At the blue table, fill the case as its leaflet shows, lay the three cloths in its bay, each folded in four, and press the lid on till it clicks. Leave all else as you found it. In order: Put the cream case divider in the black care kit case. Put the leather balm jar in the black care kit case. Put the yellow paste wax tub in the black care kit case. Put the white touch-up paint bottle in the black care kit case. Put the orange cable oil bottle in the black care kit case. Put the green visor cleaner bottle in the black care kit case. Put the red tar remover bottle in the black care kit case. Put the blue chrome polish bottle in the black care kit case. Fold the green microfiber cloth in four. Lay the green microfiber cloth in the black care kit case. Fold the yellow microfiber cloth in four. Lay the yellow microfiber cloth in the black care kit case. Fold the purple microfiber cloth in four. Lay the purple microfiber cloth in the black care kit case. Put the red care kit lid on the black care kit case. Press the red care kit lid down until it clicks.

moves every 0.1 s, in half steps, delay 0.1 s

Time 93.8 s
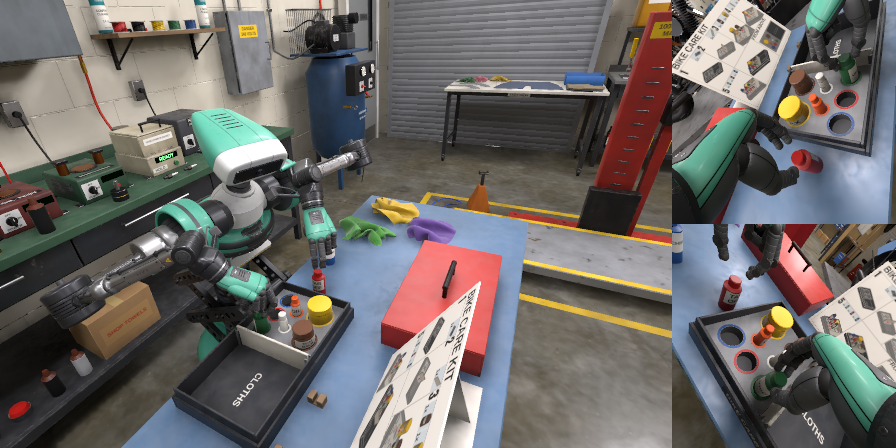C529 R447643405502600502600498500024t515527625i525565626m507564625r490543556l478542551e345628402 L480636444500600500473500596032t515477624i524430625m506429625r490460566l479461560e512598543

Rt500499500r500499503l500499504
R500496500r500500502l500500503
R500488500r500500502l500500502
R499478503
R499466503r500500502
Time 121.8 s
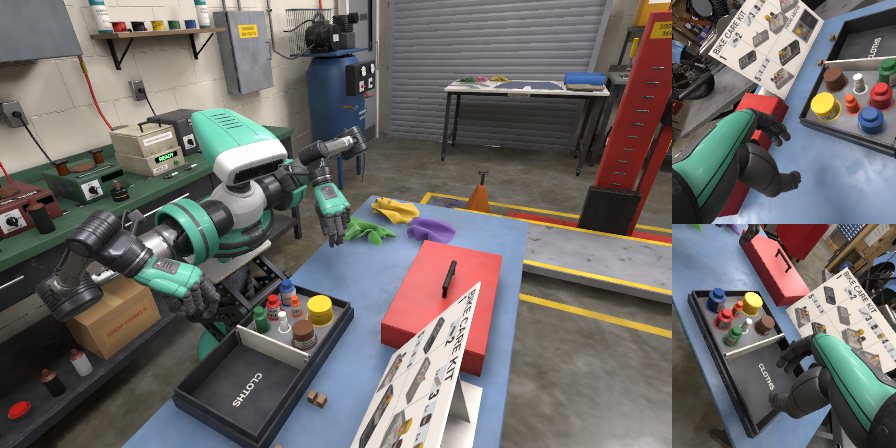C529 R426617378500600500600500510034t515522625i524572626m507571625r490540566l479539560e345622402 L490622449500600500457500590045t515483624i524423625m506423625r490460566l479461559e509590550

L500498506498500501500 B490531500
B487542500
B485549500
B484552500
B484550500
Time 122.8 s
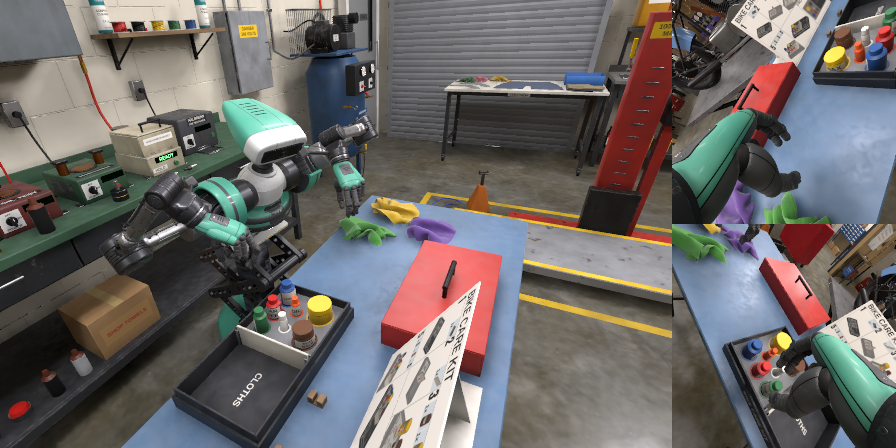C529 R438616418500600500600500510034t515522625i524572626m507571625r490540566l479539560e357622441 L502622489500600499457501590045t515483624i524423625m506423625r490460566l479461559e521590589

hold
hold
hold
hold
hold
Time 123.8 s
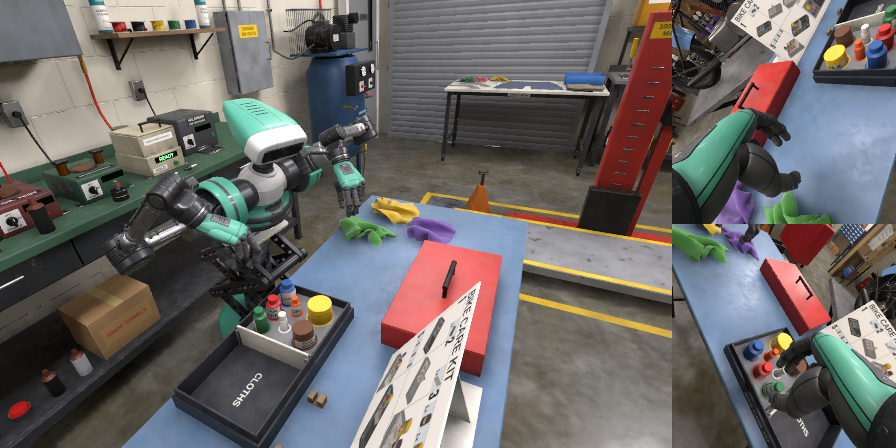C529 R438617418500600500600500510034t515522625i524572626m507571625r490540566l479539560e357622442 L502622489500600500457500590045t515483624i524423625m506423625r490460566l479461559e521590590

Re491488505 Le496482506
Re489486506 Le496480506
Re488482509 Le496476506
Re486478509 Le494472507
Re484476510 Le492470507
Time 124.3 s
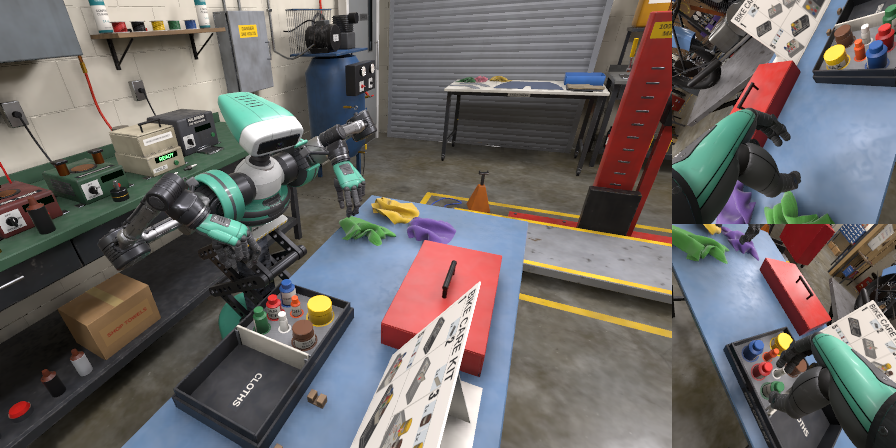C529 R438617417500600500600500510034t515522625i524572626m507571625r490540566l479539560e355619443 L502622489500600500457500590045t515483624i524423625m506423625r490460566l479461559e520585591

R500504500e486478509 L501504502e494474507
Re488478509 Le495474504
Re487472511 Le493468505
Re483466513 Le491464503
Re485468512 L498500501e491466503
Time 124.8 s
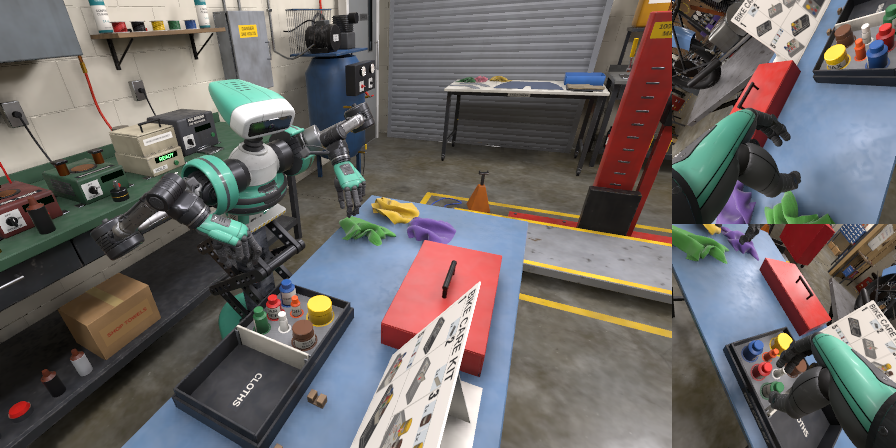C529 R438617417500600500600500510034t515522625i524572626m507571625r490540566l479539560e351612446 L502622489500600500457500590045t515483624i524423625m506423625r490460566l479461559e518577593

Re487472511 Le492470503
R502498499e487468511 Le492468501
Re487462511 Le490464502
Re487460511 Le490464502
Re488466509 L500498500e492470501
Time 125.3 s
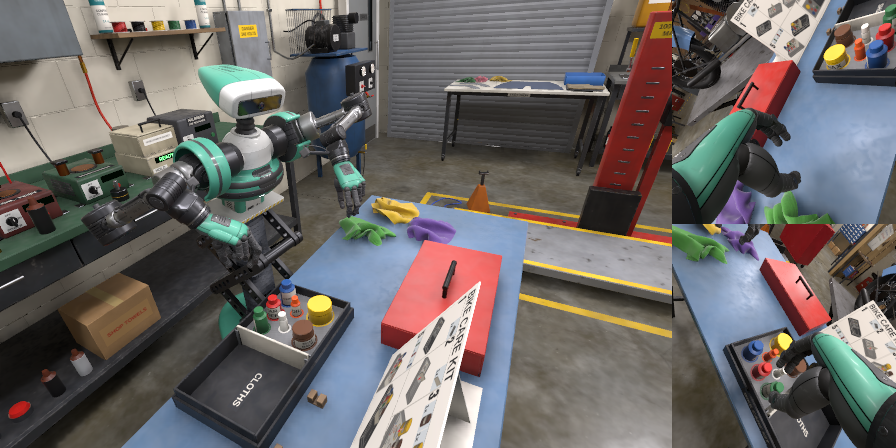C529 R438617418500600500600500510034t515522625i524572626m507571625r490540566l479539560e347602449 L502622489500600500457500590045t515483624i524423625m506423625r490460566l479461559e515568593

Re492474507 L500498500e494478500
R502500499 Le496484499
hold
R498498501e496492501 L501498502e498494501
Re498492501 Le498496501
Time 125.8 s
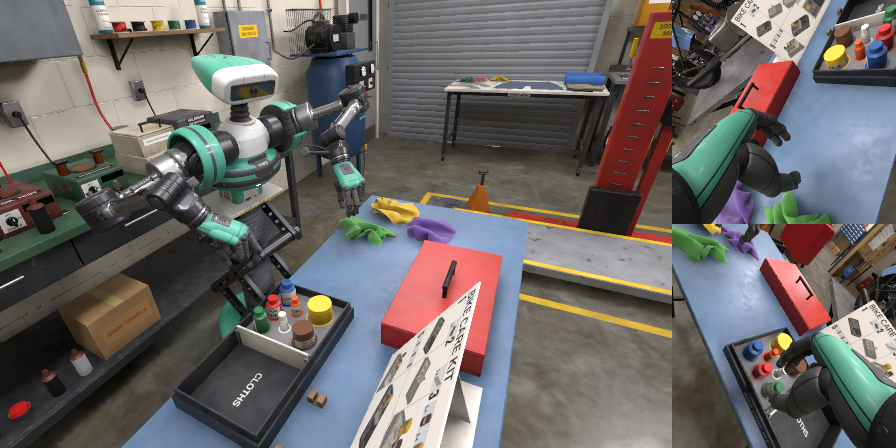C529 R438617418500600500600500510034t515522625i524572626m507571625r490540566l479539560e345596451 L502622489500600500457500590045t515483624i524423625m506423625r490460566l479461559e514562593

R500496500 L500494500
hold
hold
hold
L506502504500502500500t500496500i500504500m500504500
L515508512500504500500i500501500m500501500
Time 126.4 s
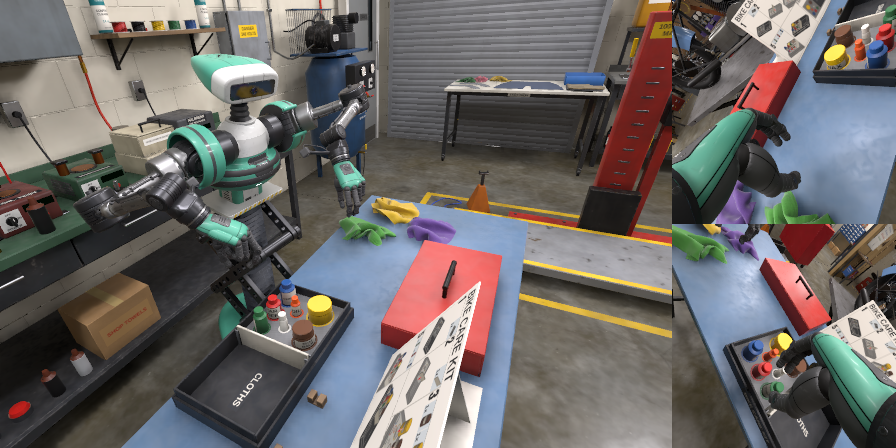C529 R438617418500600500600500510034t515522625i524572626m507571625r490540566l479539560e345595451 L502622489500600500457500590045t515483624i524423625m506423625r490460566l479461559e514562593

L524516519500506500500t501489498i500505499m500505499r500500498l500500499
L532522524500510500500t500499500i500500501m500500501r499500500l500500501
L540528528500512500500t500493499i500504500m500504500r500500499l500500499
L543528529500512500500t499503501i500501501m500500501r500500501l500500501
L543530531500512500500i500501500m500501500e505516537
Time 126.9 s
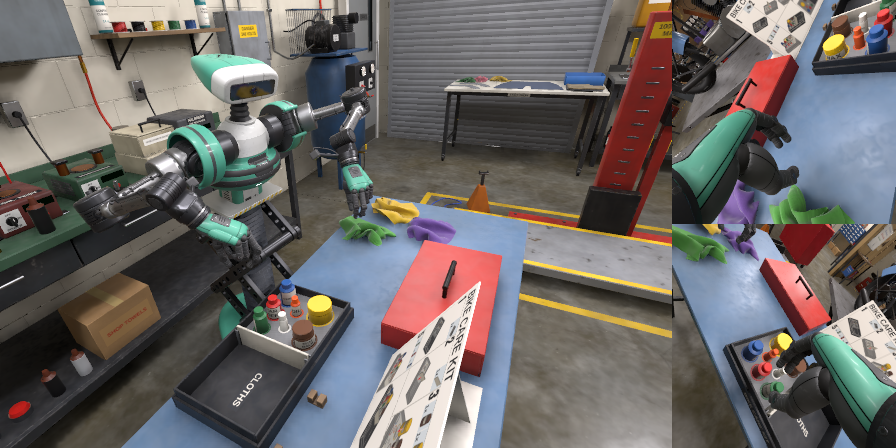C529 R438617418500600500600500510034t515522625i524572626m507571625r490540566l479539560e345595451 L509627494500600500464500593035t515477624i524427626m506427625r490460565l479461559e516566600

L543530531500512500500
L541530530500512500500t500502500
L538536529500512500500
L534538522500512500500
L527544516500510500500
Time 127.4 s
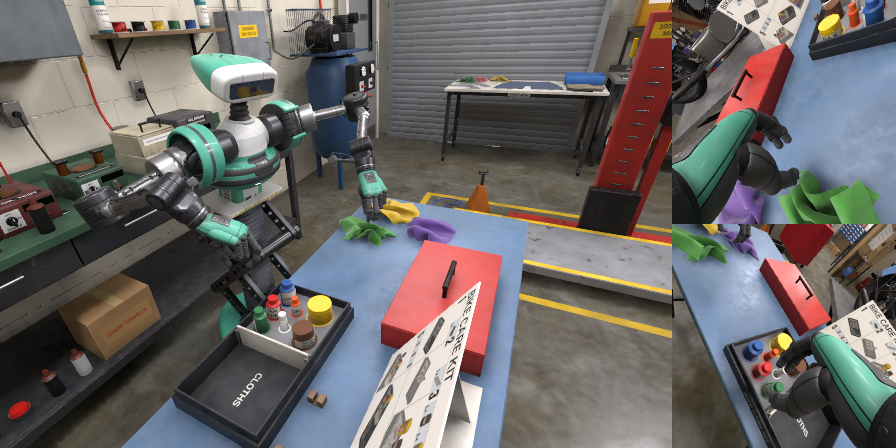C529 R438617418500600500600499510034t515522625i524572626m507571625r490540566l479539560e345594451 L520636502500600500474500597036t515479624i524428626m506428626r490460566l478461560e517572609

L519548510500508500500
L513546506500506500500
L510536503e501510497
L505524502500502500500
L503510501
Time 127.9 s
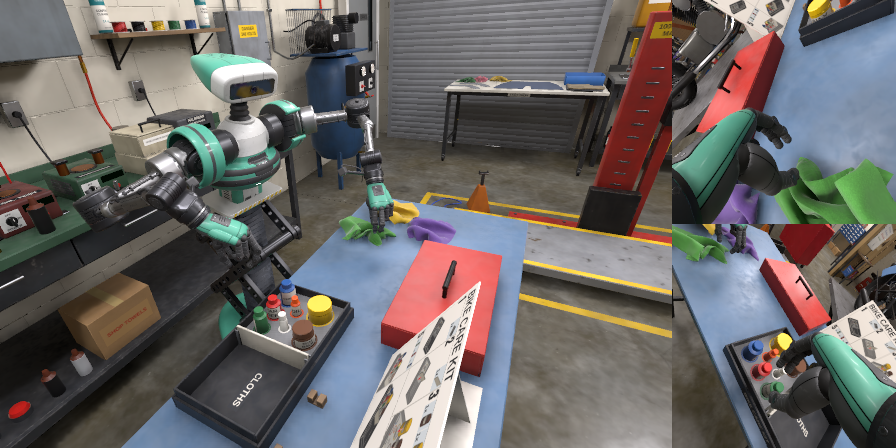C529 R438617418500600500600500510034t515522625i524572626m507571625r490540566l479539560e345594451 L525648505500600500481500598036t515479624i524428626m506428626r490460566l478461560e518578610

hold
hold
L500504500
L500510500
L499520503
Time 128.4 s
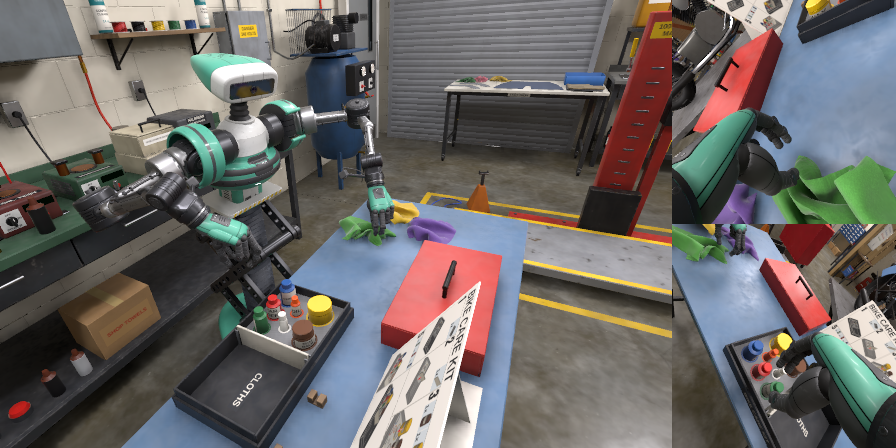C529 R438617418500600500600500510034t515522625i524572626m507571625r490540566l479539560e345594451 L526650505500600500482500598036t515479624i524428626m506428626r490460566l478461560e518578610

L499526503
L499528503
L498526501
L500524500
L500520500
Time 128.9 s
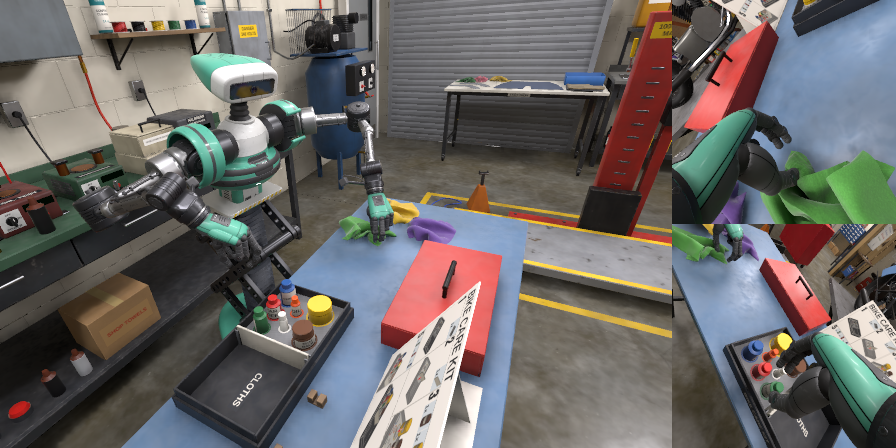C529 R438617418500600500600500510034t515522625i524572626m507571625r490540566l479539560e345594451 L525657505500600500482500598036t515479624i524428626m506428626r490460566l478461560e518581609

L501516502
L499512503
L500508500
L500506500
hold
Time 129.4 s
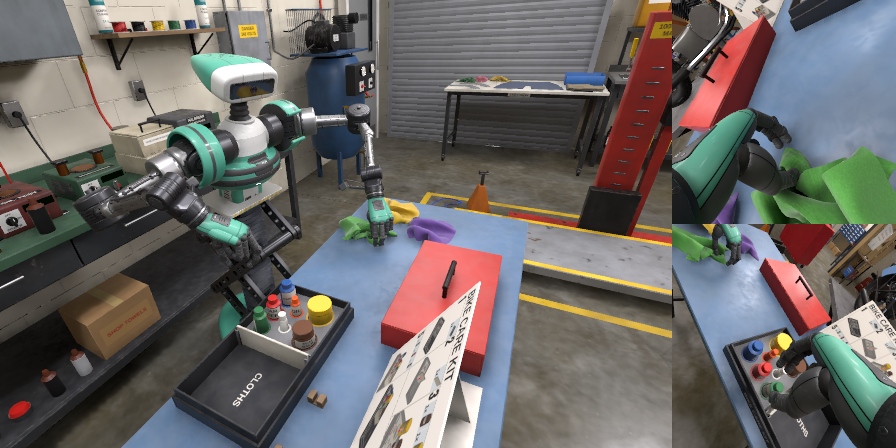C529 R438617418500600500600500510034t515522625i524572626m507571625r490540566l479539560e345594451 L525661505500600500482500598036t515479624i524428626m506428626r490460566l478461560e518583608

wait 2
L500502500t500495500i500506500m500505500
L500504500
Li500506500m500505500
Lt500496500i500506500m500506500
Lt500496500i500506500m500505500
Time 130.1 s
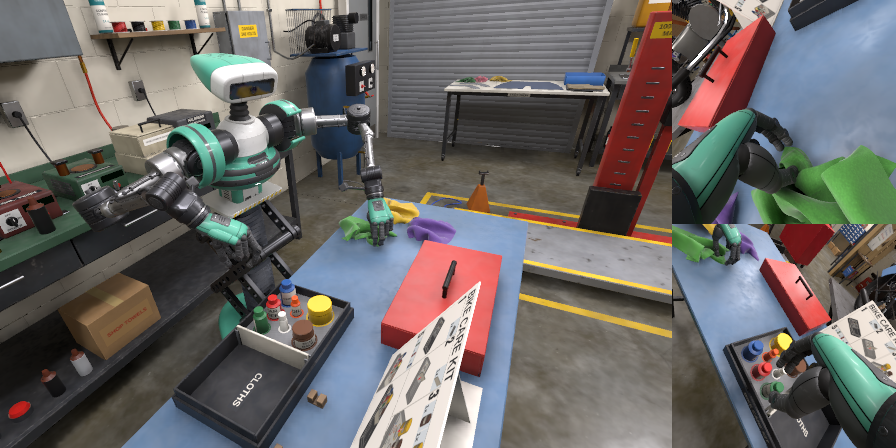C529 R438617418501600500600499510034t515522625i524572626m507571625r490540566l479539560e345594451 L525661505500600500482500598027t515475624i524433626m506433626r490460566l478461560e518584608

Lt500496500i500506500m500506500
Lt501496500i500507500m500506500
Lt501495500i500506500m500506500
Li500507500m500506500
Lt500495500i500507500m500506500
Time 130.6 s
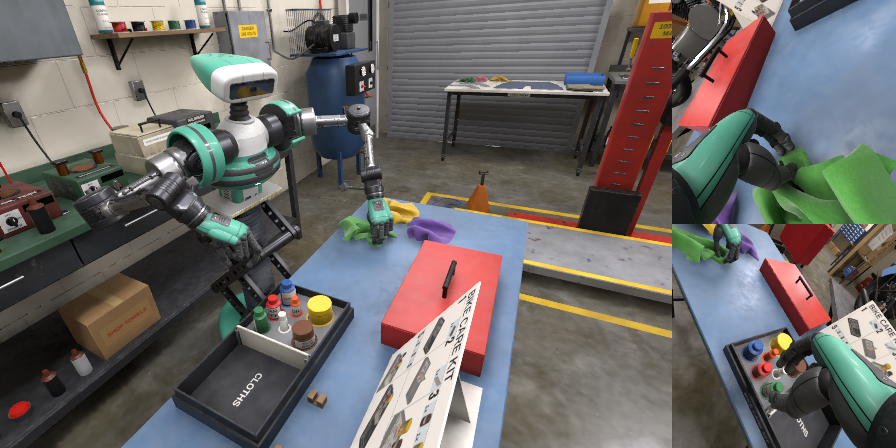C529 R438617418501600500600499510034t515522625i524572626m507571625r490540566l479539560e345594451 L525661505500600500482500598013t515471624i524443626m506441626r490460566l478461560e518584608

Lt500495500i500507499m500506499
Lt500494500i500508498m500506499
Lt500493499m500506499
Lm500506500
Lt501492498i498503499m500504498
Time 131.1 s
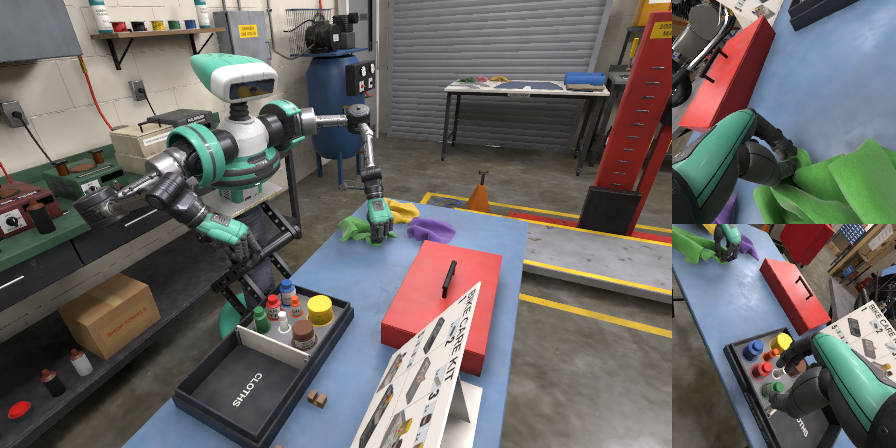C529 R438617418501600500600499510034t515522625i524572626m507571625r490540566l479539560e345594451 L525661505500600500482500598002t514467625i525452625m506448626r490460566l478461560e518583608

Lt502481494i497507497m499508495r500499498l501500498
Lt504471489i495511495m498513492r500500497
L500500500t504468486i495513493m498515491l501500497
L500494500r500500497
L502486499i497515493r500500497l500500497
L502478499e499486504
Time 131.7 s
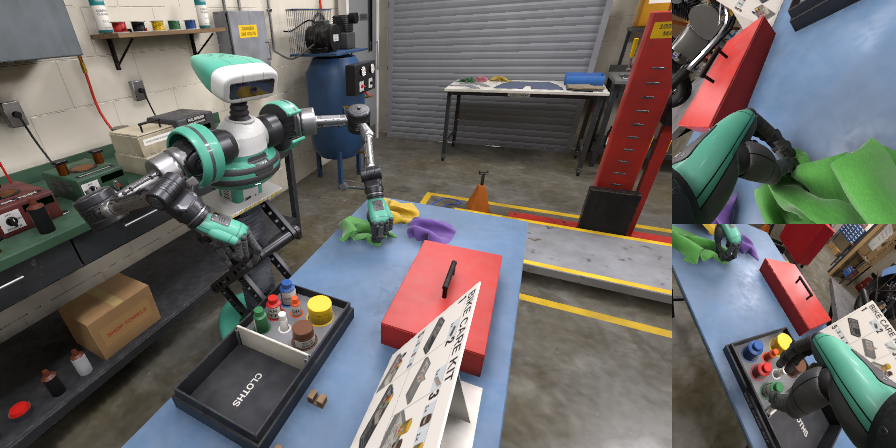C529 R438617418500600500600500510034t515522625i524572626m507571625r490540566l479539560e345594451 L525661505500600500482500598000t514463624i523452625m506449626r490460563l479461557e518583608

L502472499t504471487i495514494r500500497l500500498e499484504
L502468499l500499498e499486504
L502464499r500499497l500499498e499484503
L502466499l500499498
L502470499l500499498
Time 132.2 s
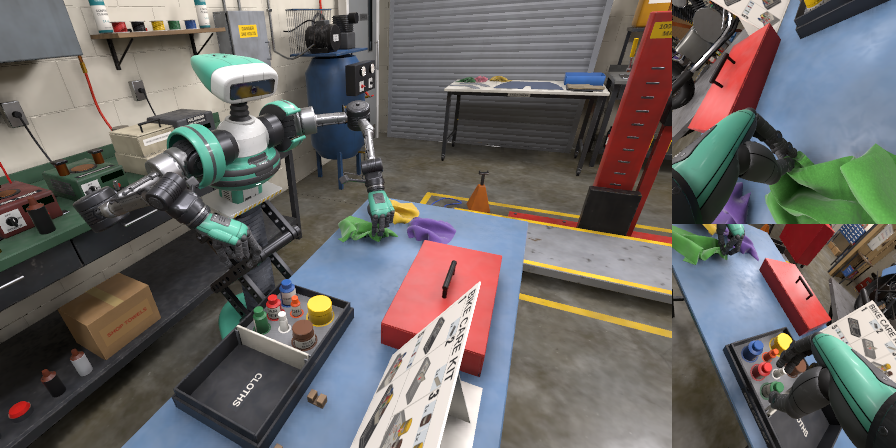C529 R438617418500600500600500510034t515522625i524572626m507571625r490540566l479539560e345595451 L526653505500600500482500598000t514463624i524453625m505450626r490460559l479460553e518580609

L502474499r499499498
L501480497
L500486500l500499499
L500492500r500498499
hold
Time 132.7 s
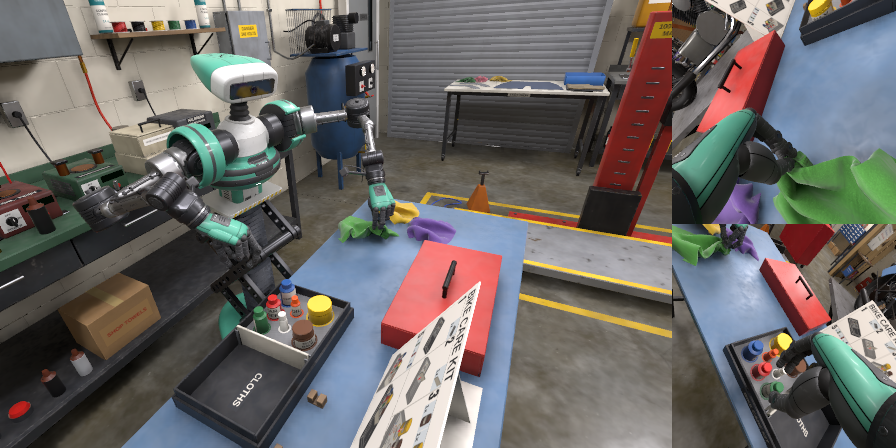C529 R438617418500600500600500510034t515522625i524572626m507571625r490540566l479539560e345594451 L526647505500600500482500598000t514463624i524453625m505450626r490458556l478458551e518578610

hold
hold
R503500503500498500500t500499500i500501500m500501500 L500494500
R507500508 L500488500500498500500
R511502513500494500500 L500478500500496500500
R513502519500492500500 L499470498500494500500
